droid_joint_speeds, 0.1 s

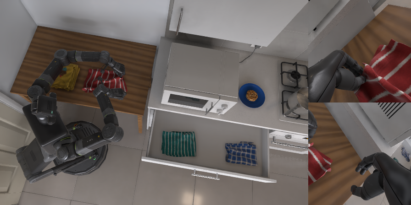R joints 126 17 -106 104 76 -83 103, 517 -22 932, 0 0 -100, 96 -26 0, 35, tips 16 22 125, 24 72 125, 6 72 126, -10 40 66, -22 39 59. L joints 88 40 -75 79 88 -60 -14, 626 163 836, 0 0 -100, -65 76 0, 0, tips 16 -39 125, 21 -54 126, 5 -51 126, -13 -47 122, -27 -49 110. Torso joints 180. Base. Camera 349 -611 2441, 22 26 -94, 84 -55 5

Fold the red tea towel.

[0.00, 0.00, 0.00, 0.00, 0.00, 0.00, 0.00, 0.63, 0.000, 0.000, 0.000, 0.000, 0.000, 0.000, 0.000, 0.000, 0.000, 0.000, 0.000, 0.000, 0.000, 0.000, 0.000, 0.03, -0.06, 0.09, -0.33, 0.16, -0.11, -0.35, 1.00, 0.000, 0.000, 0.000, 0.000, 0.000, 0.000, 0.000, 0.000, 0.000, 0.000, 0.000, 0.000, 0.000, 0.000, 0.000, 0.000, 0.000, 0.000, 0.00]
